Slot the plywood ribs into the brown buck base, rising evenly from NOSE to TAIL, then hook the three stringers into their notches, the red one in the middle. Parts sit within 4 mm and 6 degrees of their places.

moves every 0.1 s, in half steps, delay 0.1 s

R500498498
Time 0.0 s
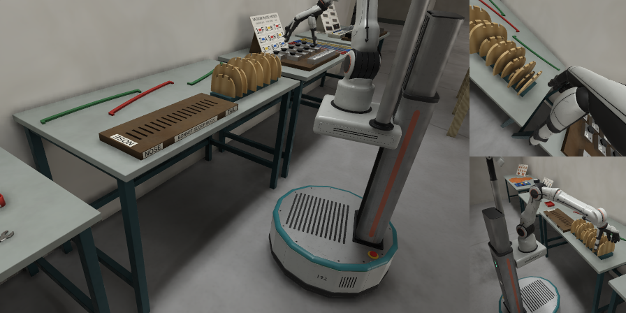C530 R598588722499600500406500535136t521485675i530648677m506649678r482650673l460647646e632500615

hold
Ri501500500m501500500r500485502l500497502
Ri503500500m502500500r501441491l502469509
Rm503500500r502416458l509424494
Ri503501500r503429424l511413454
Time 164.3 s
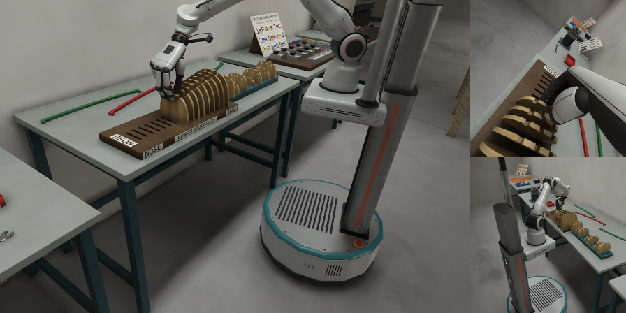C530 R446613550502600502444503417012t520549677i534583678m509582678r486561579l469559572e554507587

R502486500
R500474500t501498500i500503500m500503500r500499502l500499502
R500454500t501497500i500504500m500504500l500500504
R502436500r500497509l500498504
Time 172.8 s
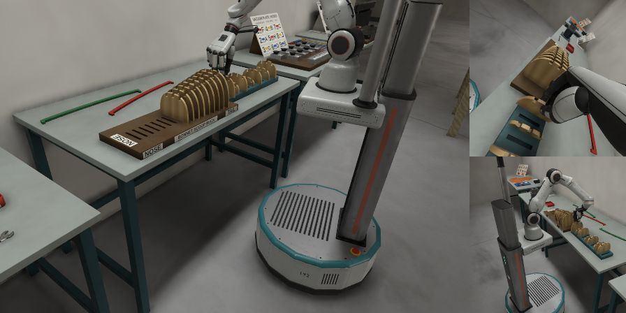C530 R493615629500600500444500417003t521554676i534579678m509579678r486557590l470556581e573488609

R502452500i498492497r500500496
R502440498r500501496l500501497
R495428488r500501496l500501497
R487418479502500500500
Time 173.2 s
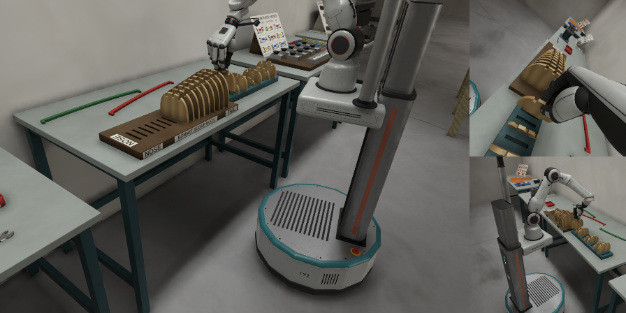C530 R493606628500600501444500417003t521554676i533579678m508578678r486557586l470557578e577485607

R480412467r499501496l500501497
R476406457
R475406455
R473408451500500498500r500502498l500501498
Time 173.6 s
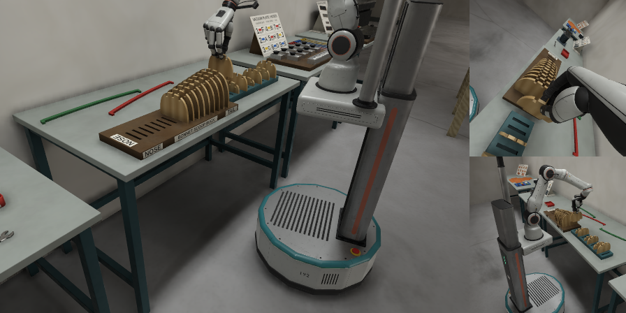C530 R488586622500600502444501417003t521554676i533579678m508578678r486558581l469558574e582480599

R469416448
R465428444500500500500
R460450436500500500500r499502499
R456472426500500500500
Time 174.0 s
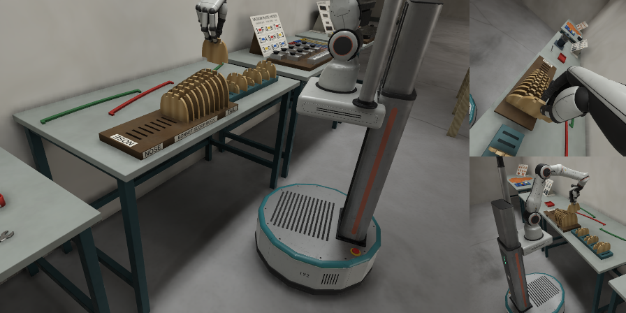C530 R481568610501600503444503417003t521554676i533579678m508578678r486560580l469559572e585478594

R449496417
R449514415500500500500
R445522409502500502500
R447522413
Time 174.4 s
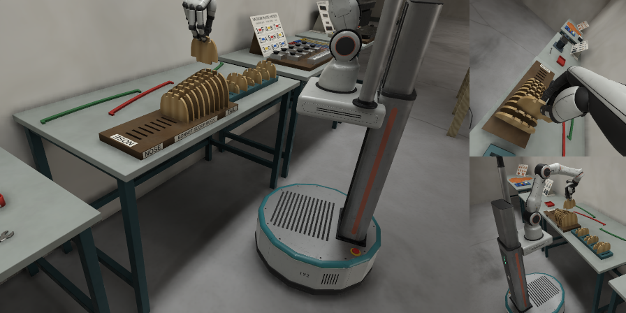C530 R470566592502600503444504417003t521554676i533579678m508578678r485561579l469559572e580479590

R447524411500500502500
R447524411500500502500
R445522411
R447522413500500502500
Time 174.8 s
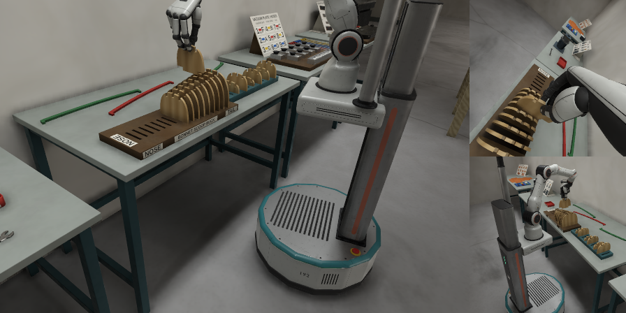C530 R458572572503600505444506417003t521554676i533579678m508578678r485561579l469559572e570483585

R445522411
R445524413502500504500
R452532423
R460540432502500502500
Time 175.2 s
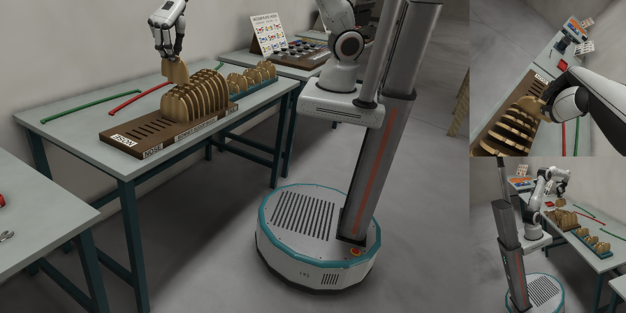C530 R446577552504600507444508417003t521554676i533579678m508578678r485561579l469559572e559490579

R471552452504500500500
R482564471504500500500
R491576486506500500500
R496580496512500499500
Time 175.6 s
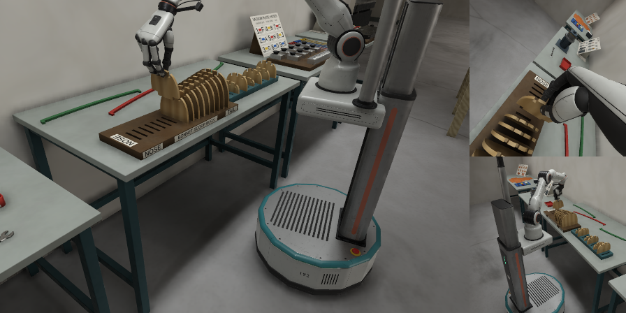C530 R439589540505599510444511418003t521554676i533579678m508578678r485561579l469559572e550498574

R498570492518502495500
R497554488522502493500
R495542486524500491500
R495532488522500493500
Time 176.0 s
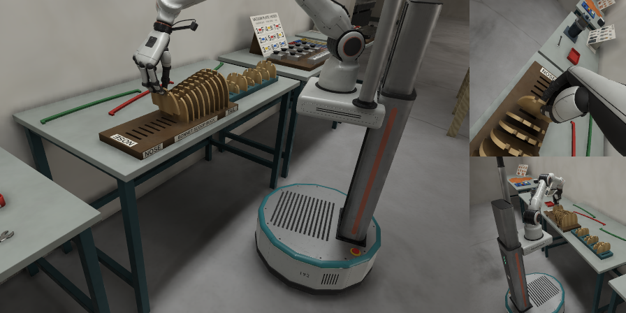C530 R438604538510597522445524420003t521554676i533579678m508578678r485561579l469559572e544506569

R495524490518500495500
R500514494512500497500
R502506498506500498500
R502502500
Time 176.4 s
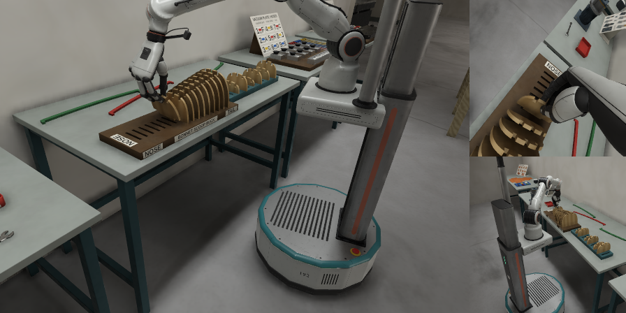C530 R437610536516593534446537424003t521554676i533579678m508578678r485561579l469559572e539514564

hold
hold
hold
R504498504
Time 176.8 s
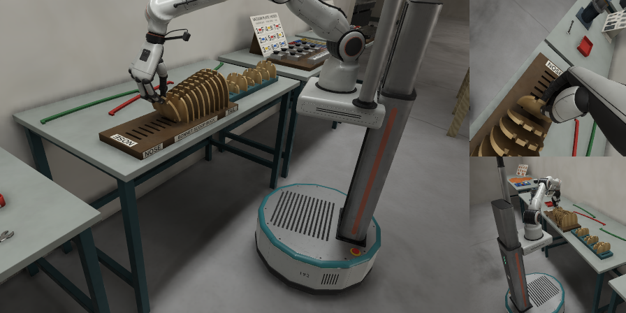C530 R437611536516592535446538425003t521554676i533579678m508578678r485561579l469559572e539515563

R506500506500496498500t501514496
R506504506
R504506504500498498500
R502506502
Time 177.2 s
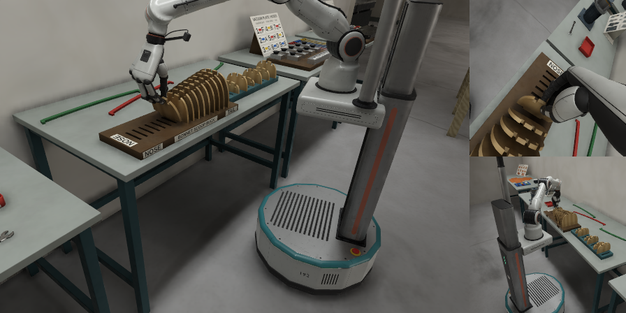C530 R437612537517592536448539424003t521555677i533579678m508578678r485561579l469559572e538516564

R502504500
R502504500
R502504502
R502504502
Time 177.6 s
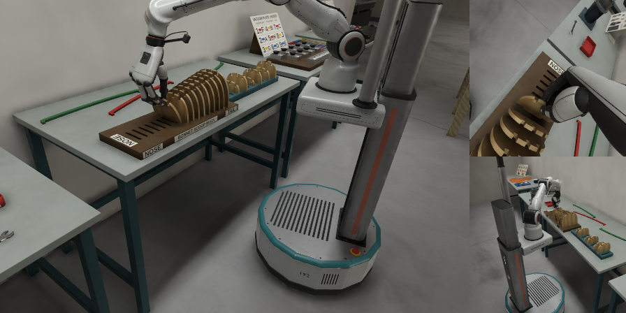C530 R437613536517592536449539424003t521555677i533579678m508578678r485561579l469559572e538516564

R504496502
hold
hold
hold
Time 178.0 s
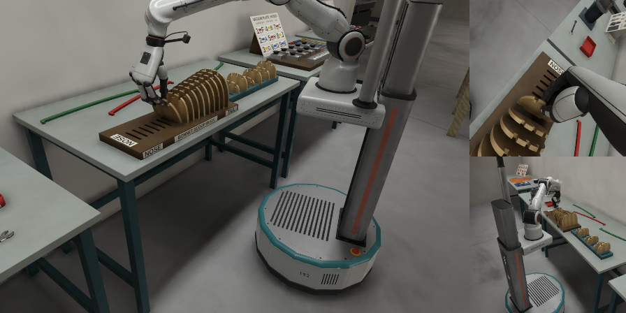C530 R437613536517592536449539424003t521555677i533579678m508578678r485561579l469559572e538516564

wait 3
R502496502498500502500
R504494502494500504500
R506494504488500509500
R508494506485500511500
R510496507485500511500
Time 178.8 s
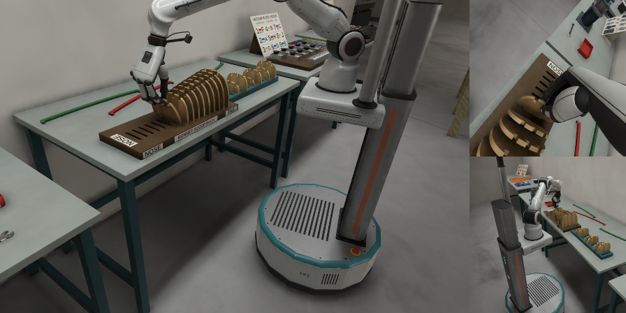C530 R437613537514594531447534422003t521555677i533579678m508578678r485561579l469559572e540513565

R513496509486500509500
R513496509488500507500
R513496509490502507500
R513498511490502505500
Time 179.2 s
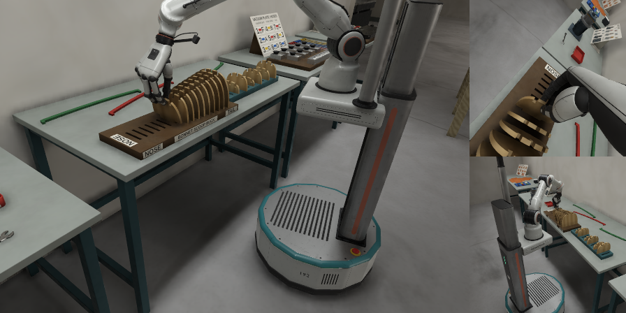C530 R439613538507597522446522419003t521555677i533579678m508578678r485561579l469559572e544506569

R513498513488500505500
R511500511486498505500
R511502511488500503500
R507504514490500501500
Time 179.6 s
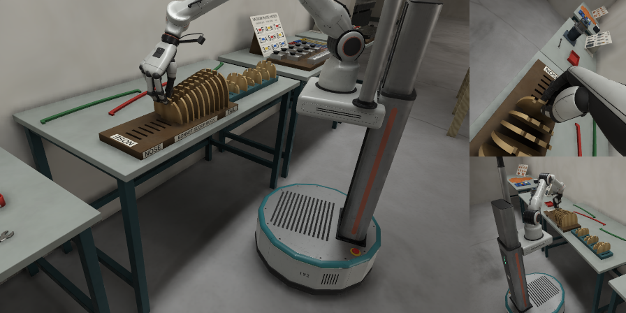C530 R441613540503599514445513418003t521555677i533579678m508578678r485561579l469559572e547502572

R505504512490498499500
R503506512490498499500
R503506512490500499500
R505506512492500498500
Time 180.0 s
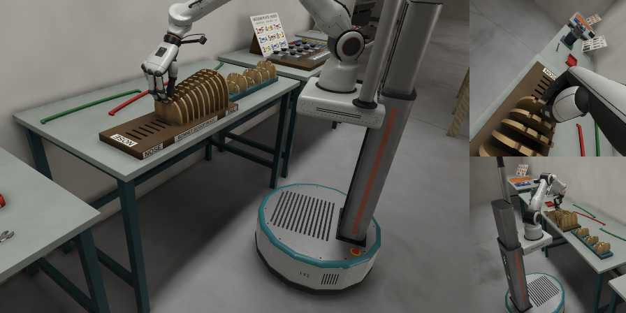C530 R441613542502600507445507417003t521555677i533579678m508578678r485561579l469559572e547502575

R505506512
R502506508498500500500
R502504504498500500500
hold
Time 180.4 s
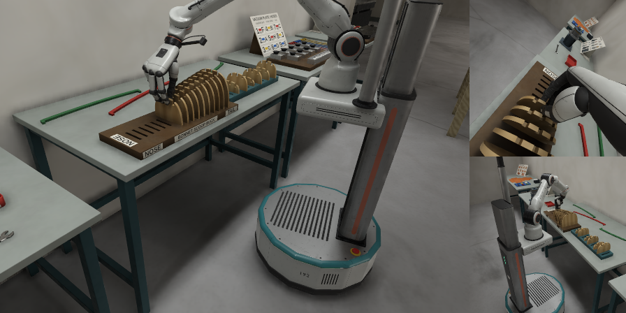C530 R441615544503600503445504416003t521555677i533579678m508578678r485561579l469559572e546503577

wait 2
Rt501508497i499496498m500496498
Rt500501500i500499500m500499500
Rt500499500i500501500m500501500
Rt500499500i500502500m500502500
Rt500498500i500503500m500503500
Rt500498500i500503500m500503500
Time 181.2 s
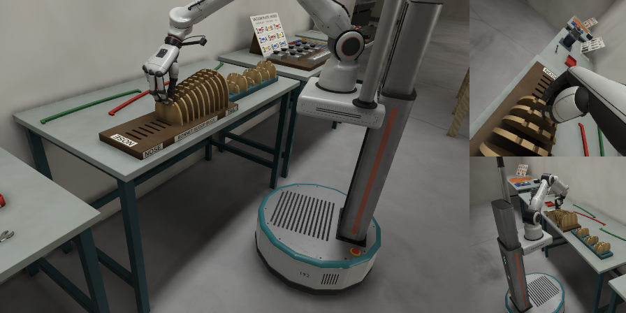C530 R441615544503600503445504416007t521552677i533580678m509580678r485561579l469559572e545503577

R502498500t500498500
hold
hold
R502494500i500499500
R502490500r501500500l499500500
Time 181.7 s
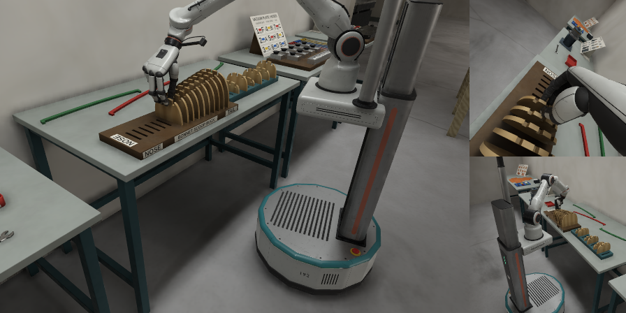C530 R441616544503600503445504416011t521550677i533583678m509582678r485561579l469559572e545504577

R502484500r501498503l500498503
R502474502t501496500i500504500m500504500r501498506l500498505
R506458506r500499505l502496506
R515448519r499498508l502498506
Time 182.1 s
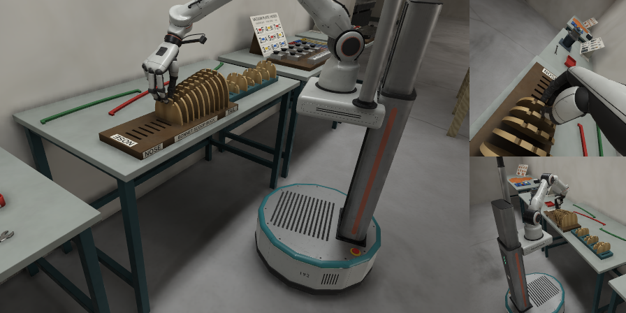C530 R441613544503600503445504416012t521550677i533583678m509583678r487559582l468558575e546502577

R526448539l501500505
R539456558r500499507l501500505
R550462575r500500503l500500503
R559470583r500500503l500500502
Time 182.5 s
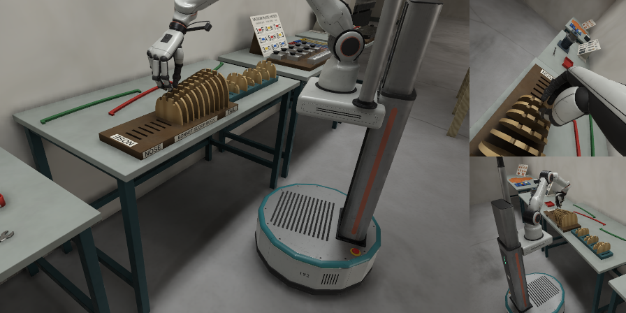C530 R446602552502600503445504416018t521547677i533586678m509586678r486557591l469556582e553495580

R561474587l500500502
R561478589
R561478591500500498500
R563478593
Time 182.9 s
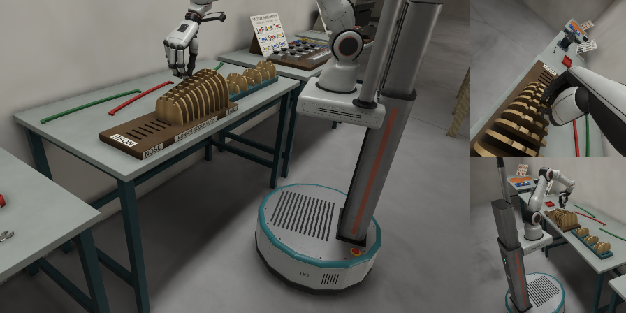C530 R458596570502600502445503416018t522547677i533586678m509586678r486557593l469555585e564487587

R561480591
R561484589
R561488591
R563492591500500498500
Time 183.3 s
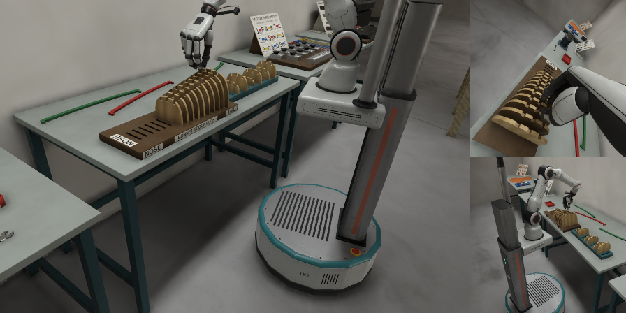C530 R471592590501600502445502416018t522547677i533586678m509586678r486557593l469555585e573483592

R563496591
R563502591
R561506589502500498500
R561510591
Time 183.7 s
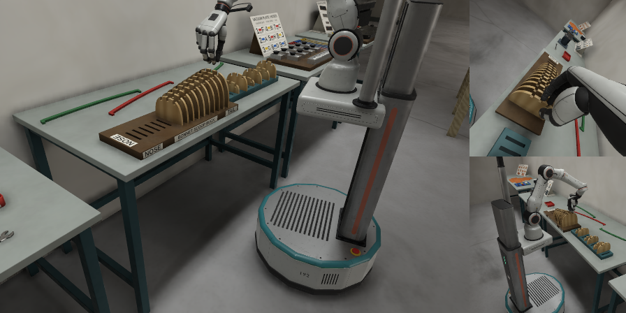C530 R486591613501600501445501417018t522547677i533586678m509586678r486557594l469555585e581481598

R561512591
R563512591
R561510589
R561510591502500498500
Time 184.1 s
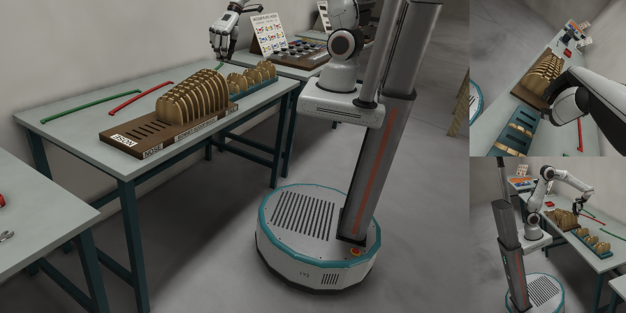C530 R497593630501600501445501417018t522547677i533586678m509586678r486557594l469555585e583481603

R561512591
R563512591500500498500
R561512589
R561512589
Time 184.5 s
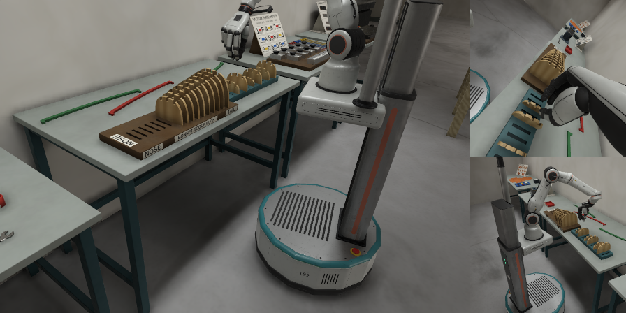C530 R510596650500600501445501417018t522547677i533586678m509586678r486557594l469555585e585483612

R561510589
R561510591502502498500
R561512591
R559512589502500500500
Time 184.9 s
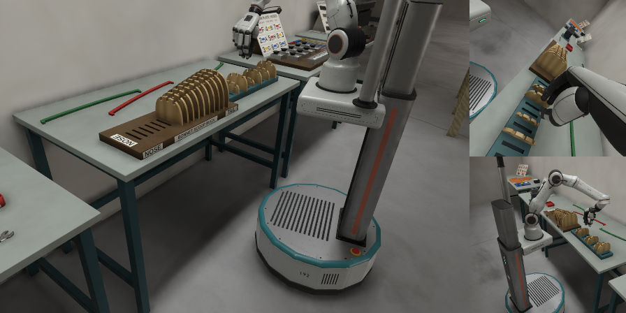C530 R523598670500600500444501417018t522547677i533586678m509586678r486557594l469555585e586488622

R559512589
R561512589
R561512589
R561512589
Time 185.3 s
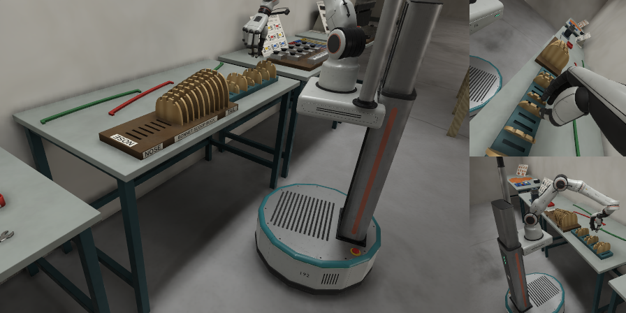C530 R536601690500600500444500417018t522547677i533586678m509586678r486557594l469555585e589495634

R557514583
R552518575502502498500
R541522562
R528526542
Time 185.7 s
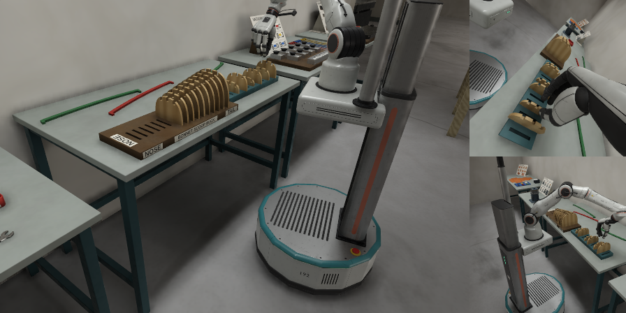C530 R548604709500600500444500417018t522547677i533586678m509586678r486557594l469555585e592506646

R515528521
R506522508
R500510500
R500502498
